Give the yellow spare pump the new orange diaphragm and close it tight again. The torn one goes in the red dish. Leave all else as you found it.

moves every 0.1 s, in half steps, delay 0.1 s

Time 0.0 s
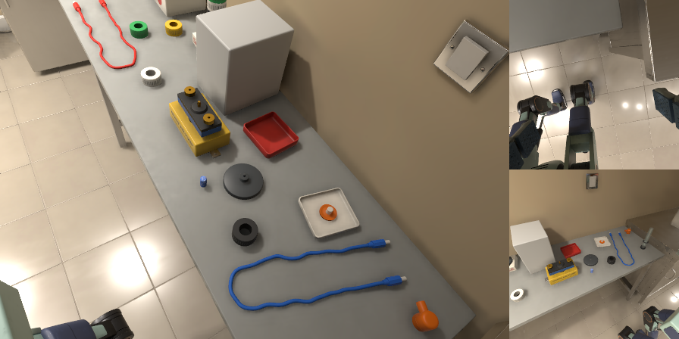C556 R513633225500600501558501419138e447508241

hold
B501502500
B502506500
B504511499
B505517499
B507522499
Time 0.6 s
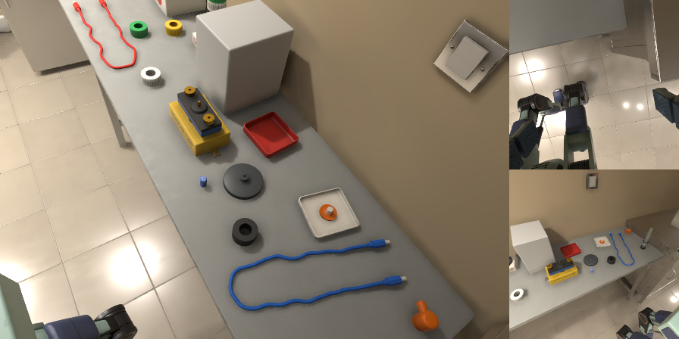C556 R512633229500600501558501418138e446508246

B509526499
B510530499
B511533498
B512535498
B512536498
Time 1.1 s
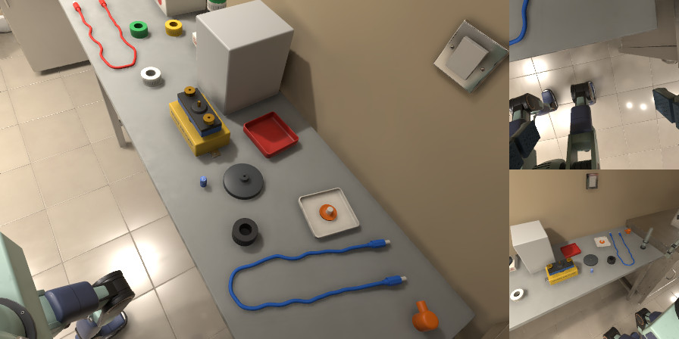C556 R507633244500600501557501418138e442508259

B512536499
B511534499
B511532498
B510529498
B509526499
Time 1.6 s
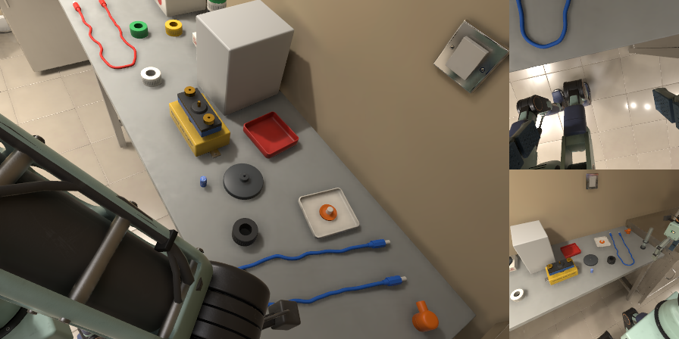C556 R501633262500600501557500418138e436508278

B507521499
B505517499
B503512500
B502505500
hold
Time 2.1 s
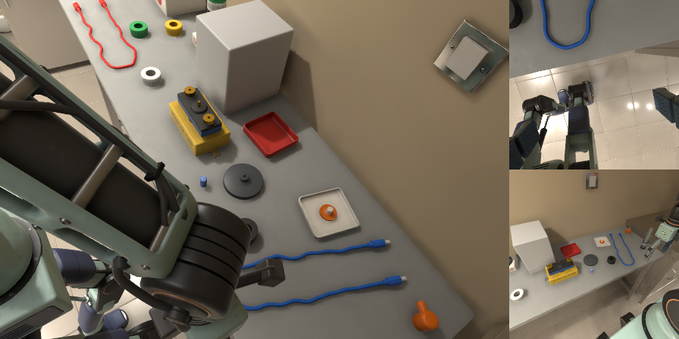C556 R498633272500600501557500418138e433508289

hold
hold
hold
hold
R499490508500510500460
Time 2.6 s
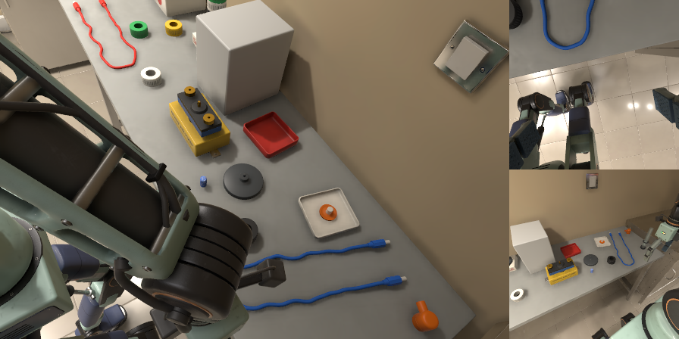C556 R499633272500600501557501418138e433508289

R500480523498520499460
R498484551498532499460
R497494580500540500460
R497500602500548500460
R496500612500554500460
